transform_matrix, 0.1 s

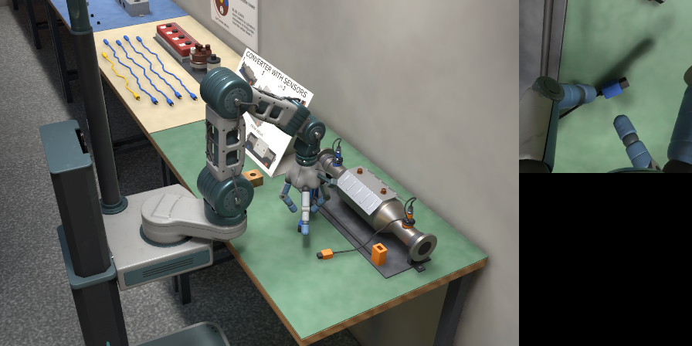R 440 -67 67, 0 0 -100, -90 43 0, 37, tips 0 -28 157, 124 0 138, 0 28 157, -124 0 138. Base. Camera -210 -1246 1118, 33 75 -57, 92 -40 0
matrix: -0.433 -0.902 0.002 0.440 -0.902 0.433 -0.005 -0.067 0.003 -0.004 -1.000 0.067; gripper: 0.037; thumb: 0.000 -0.028 0.157; index: 0.124 0.000 0.138; middle: 0.000 0.028 0.157; ring: -0.124 0.000 0.138
base: 0.000 0.000 0.000

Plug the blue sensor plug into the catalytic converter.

matrix: -0.433 -0.901 0.003 0.439 -0.901 0.433 -0.004 -0.067 0.002 -0.004 -1.000 0.065; gripper: 0.038
base: 0.000 0.000 0.001
